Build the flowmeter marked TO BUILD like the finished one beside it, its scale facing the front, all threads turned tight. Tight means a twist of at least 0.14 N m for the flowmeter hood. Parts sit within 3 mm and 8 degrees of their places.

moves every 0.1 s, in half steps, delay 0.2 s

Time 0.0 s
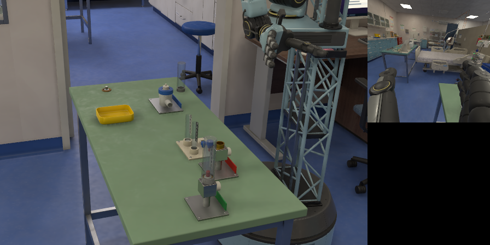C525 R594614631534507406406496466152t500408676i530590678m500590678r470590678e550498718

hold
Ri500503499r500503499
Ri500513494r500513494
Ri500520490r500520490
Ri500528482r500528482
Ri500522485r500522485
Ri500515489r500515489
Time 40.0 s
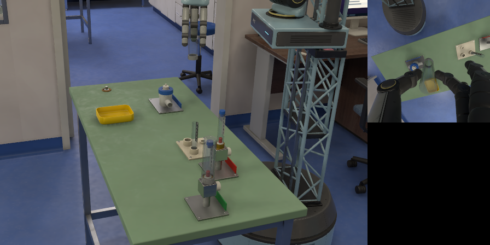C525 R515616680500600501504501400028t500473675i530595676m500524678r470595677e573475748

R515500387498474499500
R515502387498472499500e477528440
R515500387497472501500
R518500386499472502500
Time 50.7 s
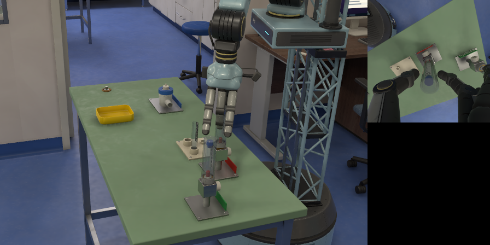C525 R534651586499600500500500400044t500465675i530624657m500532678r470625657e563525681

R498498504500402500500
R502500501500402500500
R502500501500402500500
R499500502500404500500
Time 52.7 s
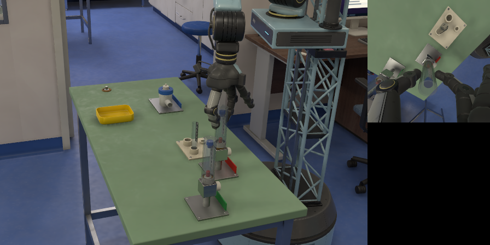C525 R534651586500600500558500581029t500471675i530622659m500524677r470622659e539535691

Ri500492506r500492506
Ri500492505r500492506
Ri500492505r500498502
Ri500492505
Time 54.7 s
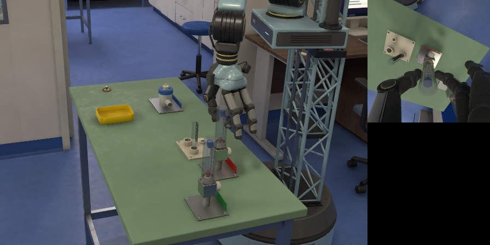C525 R534652585500600500550500413028t500472675i530595676m500523677r470595676e559526683

R498494504500598500500
R498494504500600500500t500515495m500476491e541492485
R498494504500600500500
R498494504499600502500t500515495m500475490
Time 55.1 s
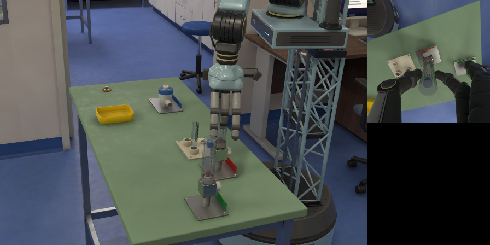C525 R534652585500600500473500404028t500473675i530595676m500524677r470595676e567525680

R500494504499600502500
R500494504500602500500t500514495m500476490
R500494504500602500500
R500492504500600500500m500477491
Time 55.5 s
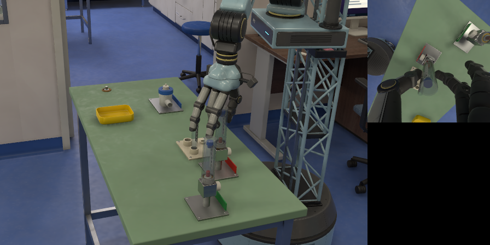C525 R534652585500600500421500438028t500473675i530595676m500524678r470595676e574525677

R502492505500600500500
R502492505500598500500
R502492505500596500500
R502492505500596500500
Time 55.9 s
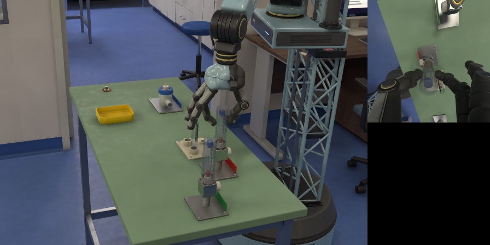C525 R534652585500600500400500506028t500473675i530595676m500524678r470595676e581526674

R503492503500596500500
R505492504498596499500t500513495m500478491
R505492504498592499500t500509497m500484494
R506492502500580500500t500503500m500495499e535510489
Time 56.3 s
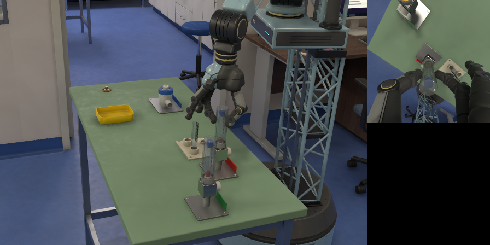C525 R533652585500600500433500574028t500473675i530595676m500524678r470595676e588527671

R506492502500560500500t500500499m500501500e531510489
R506492502500534500500t500500499
Rt500499499m500500499
Rt500498500m500500499
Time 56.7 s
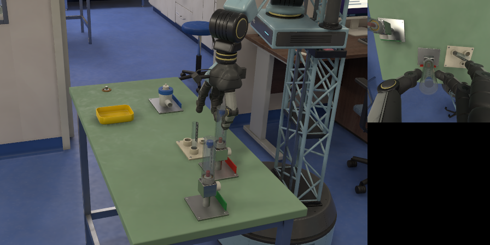C525 R534651585500600500471500596031t500472675i530595676m500526678r470595676e594529669

Rt500496500m500502499
Rt500494501i500511494m500506500r500511494
Rt500495501i500517491r500517491
R497502501i500520488r500517490
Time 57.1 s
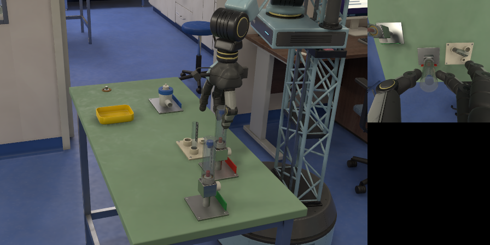C525 R534651586500600500473500596035t500469675i530595676m500528677r470595676e594529669

Ri500516489r500516489
Ri500513490r500514490
Ri500509492
Ri500506495r500506495
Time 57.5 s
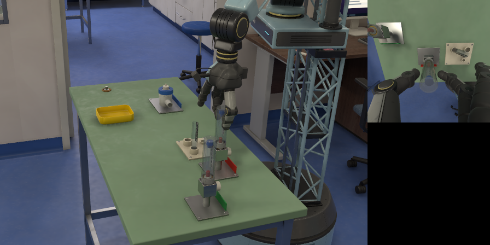C525 R534651586500600500472500596043t500466676i530616664m500532678r470615664e594529669

Rr500502498
R499500502500484500500
R499500502500460500500
R499500502500436500500
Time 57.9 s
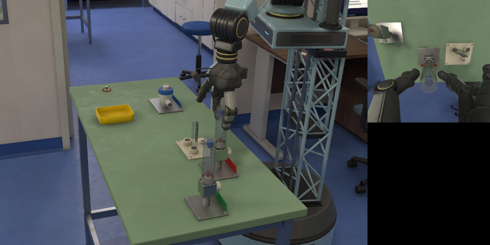C525 R534652586500600500472500596044t500466676i530624657m500533678r470624658e593529669

R499498502500416500500
R500498500500406500500
R500500500500402500500
R499500502500402500500
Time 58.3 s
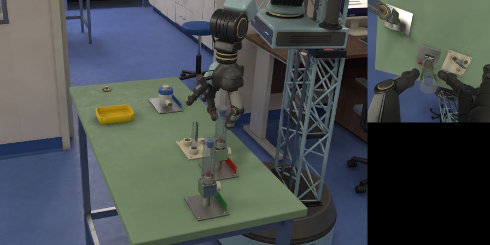C525 R534651586500600500423500564044t500466676i530624657m500533678r470624657e587527672

R499500502502402501500
R499498502502404501500
R500500500501404498500
R500500500501404498500
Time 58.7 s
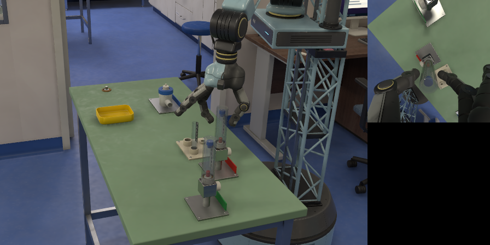C525 R534652586499600500400499508044t500466676i530624657m500533678r470624657e580525675

R499500502500402500500
R502498501500402500500
R502500501501404498500
R499500502501404498500
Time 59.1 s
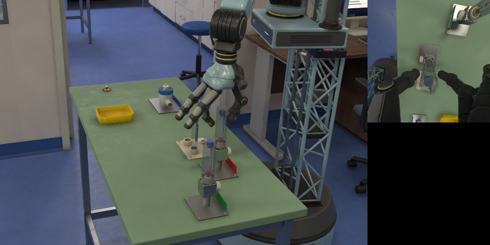C525 R534652586500600500419500441044t500466676i530624657m500533678r470624657e573524678

R497502501500404500500
R499500502500402500500
R501500503502402501500e472504510
R500500500502404501500
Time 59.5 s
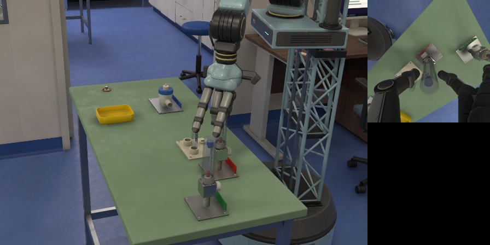C525 R534652586500600500484500401044t500466676i530624657m500533678r470624657e565525681

R500500500500404500500
R499500502501404498500
R499498502501402498500
R502500501500402500500
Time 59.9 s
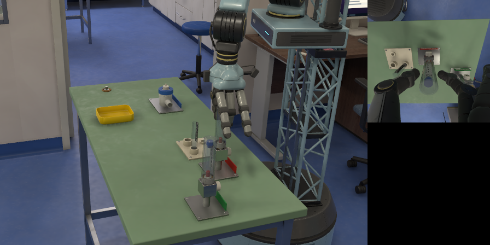C525 R534652586500600500552500414044t500466676i530624657m500533678r470624657e558526683

R500500500500404500500
R499500502500404500500
R499500502500402500500
R501500503500402500500
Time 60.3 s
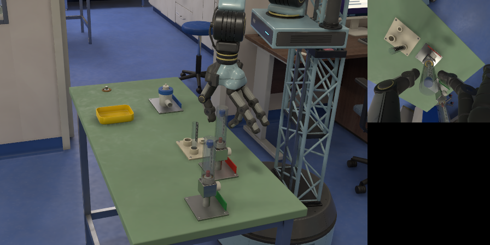C525 R534651586500600500595500468044t500466676i530624657m500533678r470624657e551528686

R502500501503404499500
R500500500503406499500
R498502499500408500500t500501500m500499500
R499500502498418499500t500505500m500496500
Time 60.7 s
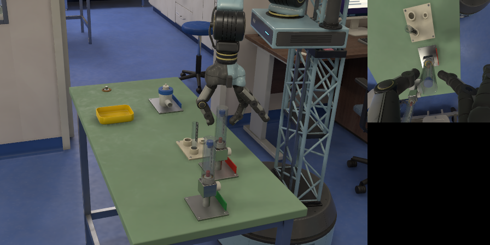C525 R534652586500600501593500536044t500466676i530624657m500533678r470624657e544532689

R501500503500434500500
R502500501500460500500t500505500m500496500
R500500500500484500500t500505500m500496500
Rt500499500m500496500
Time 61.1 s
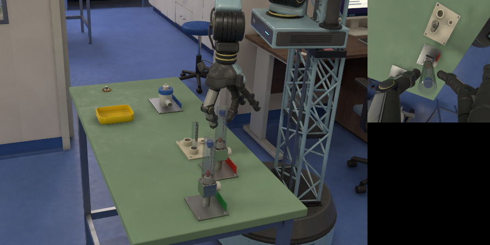C525 R534652586500600500566500575036t500470676i530624657m500529678r470624657e540534691

Rt500499500m500496500
Rt500505499i500499501m500496499r500499501
R502498501500504500500t500512496i500494505m500487495r500494505
R500498500500522500500t500519494i500493506m500477491r500493506
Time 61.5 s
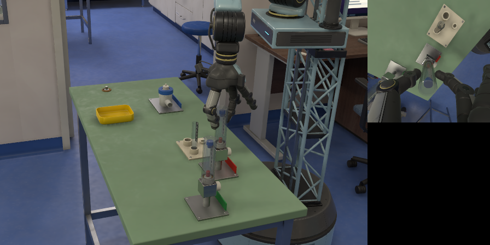C525 R534652586500600500565500576032t500470676i530624657m500525678r470624657e540534691

R500498500500544500500t500520493i500492506m500475490r500492506
R502498501500570500500i500492506m500474490r500492506
R502498501500586500500i500492506r500492506
R502496501500594500500i500492505r500492505
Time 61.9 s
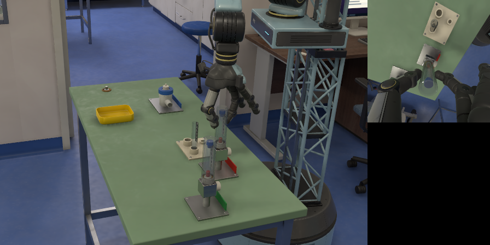C525 R534652586500600500588500547028t500473675i530614665m500523677r470614665e542533689

R499496502499596502500i500492505r500492505
R499496502499598502500i500492505r500492505
R499496502499598502500i500492505m500475490r500492505
R499496502500596500500i500492505r500492505
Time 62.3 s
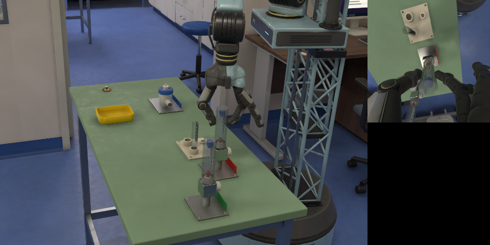C525 R534652586500600500599500489028t500473675i530606670m500524677r470606670e549529687

R499496502500596500500t500517494i500493504m500476491r500493503
R499496502499596502500
R499496502499596502500m500476491r500497501
R497496501499596502500t500516495m500477491r500498501
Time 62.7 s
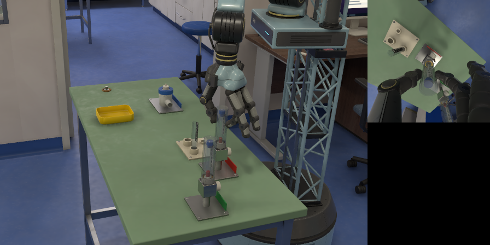C525 R534652585500600500563500422028t500473675i530598676m500524677r470597675e556527684

R497496501500596500500t500515495r500498501
R499496502500596500500m500478492
R499496502500598500500
R498494504499600502500m500479492
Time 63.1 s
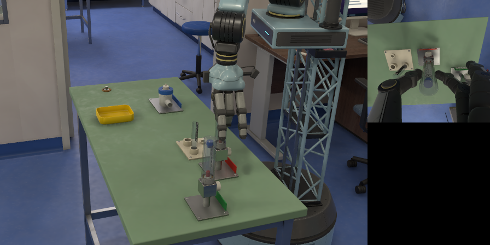C525 R534652585501600500498500400028t500473675i530597676m500524677r470595676e562526681

R498494504499600502500t500514495
R498494504500600500500e544496484
R498494504500600500500
R498494504500602500500
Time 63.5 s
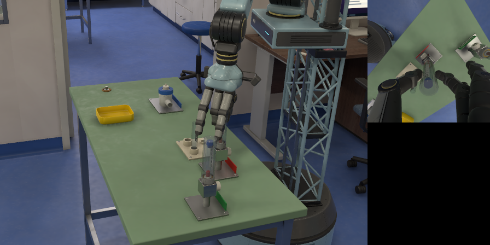C525 R534652585500600500440500420028t500473675i530597676m500525677r470595676e570525678

R498494504500602500500
R498494504500600500500
R500494504500600500500
R500494504500598500500
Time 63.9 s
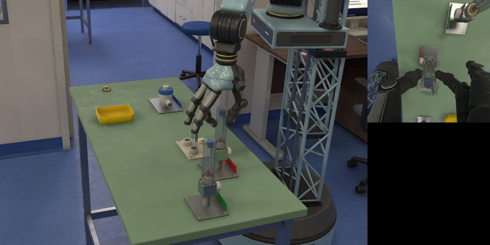C525 R534652585500600500402500481028t500473676i530597676m500524677r470595676e578525675

R500494504500596500500
R500494504500596500500
R500494504500596500500
R502494505500596500500
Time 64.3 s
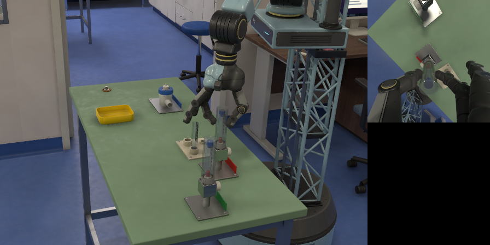C525 R534653585500600500417500556028t500473676i530597676m500524677r470595676e585527672

R503494503500596500500t500512496m500481493
R503492503500586500500t500506498m500491497
R503492503500570500500t500500499m500500501
R503494503500544500500t500499500m500501500
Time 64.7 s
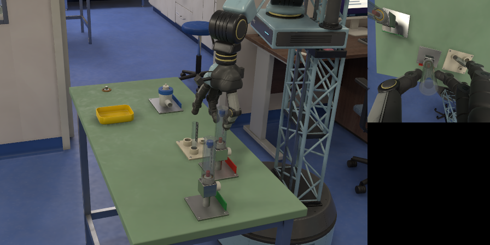C525 R533653585500600500462500592029t500473676i530597676m500524677r470595676e591529670

R504494502500518500500
Rt500499500m500500499
Rt500499500m500501500
Rt500494500i500505497m500505500r500505497
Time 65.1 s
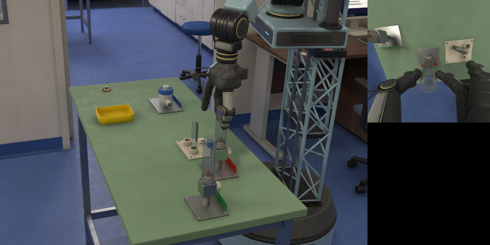C525 R534652586500600500481500598033t500470676i530597676m500527678r470595676e594529669

R499500502i500515491m500507500r500516491
R499500502500482500500t500496500i500520487m500505500r500520488
R499500502500458500500r500519488
R499500502500432500500i500514490r500512492e483492508
R499500502500414500500i500509493r500509494
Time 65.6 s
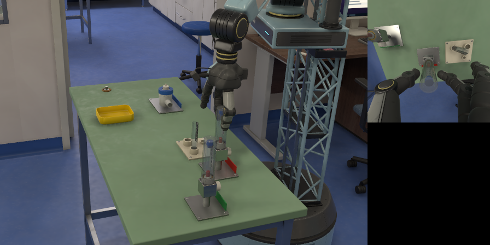C525 R534652586500600500468500595044t500466676i530615665m500533678r470613665e592529670

R500500500500404500500i500506495r500507495
R500498500500402500500
R499500502500402500500i500504497r500502498
R499500502500402500500
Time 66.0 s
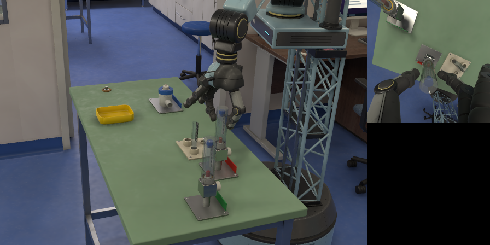C525 R534652586500600500422500562044t500466676i530622660m500533678r470623658e586527672

R499500502500402500500i500503497r500502498
R500498500502402501500i500501499r500503497
R500498500503402499500
R500500500501404498500
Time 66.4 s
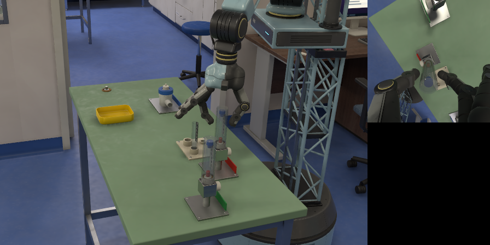C525 R534652586500600500401500487044t500466676i530625657m500533678r470622659e579525675

R499502502501404498500
R499500502500402500500
R502500501500402500500
R499500502500402500500
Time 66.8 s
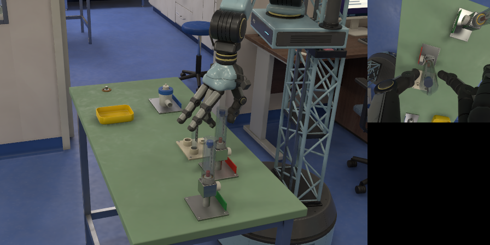C525 R534652586500600500426500433044t500466676i530625657m500533678r470622659e571525678

R499500502501402498500
R499500502501402498500
R500500500500404500500
R500498500500404500500e474504511
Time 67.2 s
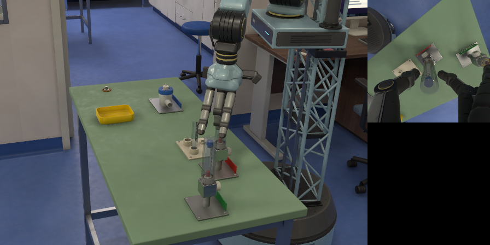C525 R534652586500600500497500400044t500466676i530625657m500533678r470622659e563525681

R502498501500402500500
R501500503500402500500
R498502504502402501500
R499500502502402501500
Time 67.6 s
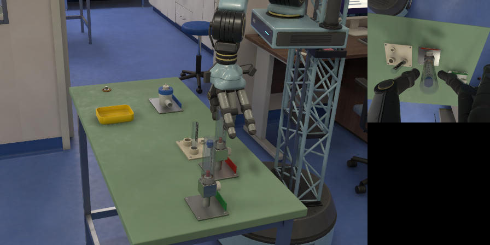C525 R534652586500600500562500422044t500466676i530625657m500533678r470622659e557526684

R500500500501402498500
R500500500501404498500
R499500502500404500500
R502500501500404500500
